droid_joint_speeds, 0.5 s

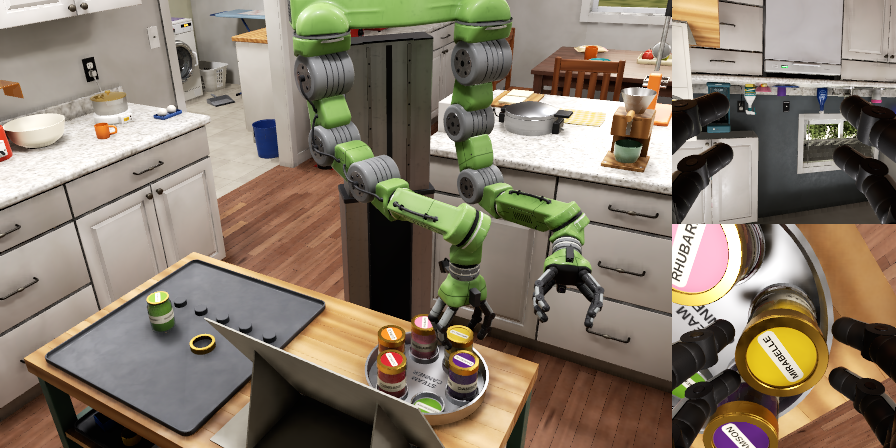R joints -22 12 52 33 139 120 61, 552 -3 96, 0 0 -100, -19 98 0, 59, tips 18 -38 147, 18 38 146, -18 38 147, -18 -38 147. L joints 16 -12 22 91 69 -60 -131, 619 191 163, 85 -41 -34, 43 90 0, 68, tips 19 42 146, 18 -42 147, -18 -42 147, -18 42 147. Torso joints 825. Base. Camera 1492 -384 883, -88 12 -46, 16 99 -5

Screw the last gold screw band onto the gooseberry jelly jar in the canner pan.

[0.16, -0.36, 0.45, 0.11, -0.18, 0.30, -0.41, 0.53, 0.000, 0.000, 0.000, 0.000, 0.000, 0.000, 0.000, 0.000, 0.000, 0.000, 0.000, 0.000, 0.00, 0.00, 0.00, 0.00, 0.00, 0.00, 0.00, 0.47, 0.000, 0.000, 0.000, 0.000, 0.000, 0.000, 0.000, 0.000, 0.000, 0.000, 0.000, 0.000, 0.000, 0.000, 0.000, 0.000]
